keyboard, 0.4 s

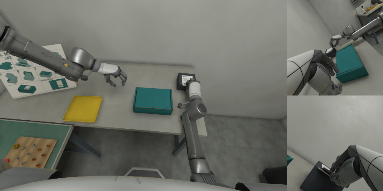R 296 620 542, 11 66 74, 10 -75 66, 0, tips 18 44 133, 25 58 135, 7 60 134, -11 56 131. L -142 526 470, 17 98 3, -97 17 -18, 31, tips 15 -27 134, 26 -74 135, 7 -75 135, -11 -43 71. Base. Head 3 53. Camera 709, 0 80 59, 100 0 0

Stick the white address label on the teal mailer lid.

R> a3 r61 s14 i3 l1 thumb -1 2 -1 index -1 -2 0 middle 0 -2 0
